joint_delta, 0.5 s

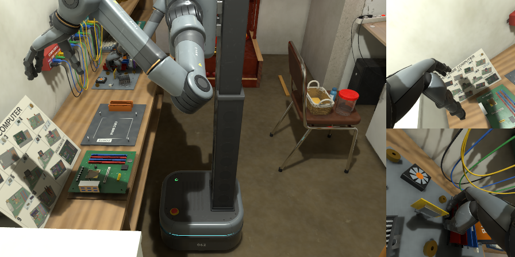R joints 25 76 -78 94 -1 -43 100, 496 -459 24, -1 -26 -97, 95 -29 7, 12, tips 17 26 123, 25 67 125, 6 44 75, -13 40 66. L joints -14 66 49 132 79 -96 20, 408 449 473, 0 0 -100, -100 0 0, 96, tips 17 13 122, 29 -106 123, 6 -107 125, -18 -107 121. Torso joints 762. Base. Camera 34 1249 872, 1 -80 -60, -100 0 0

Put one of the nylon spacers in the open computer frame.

R500499500500500500500492t500505500i499494500m500500500r500500500 B500500500
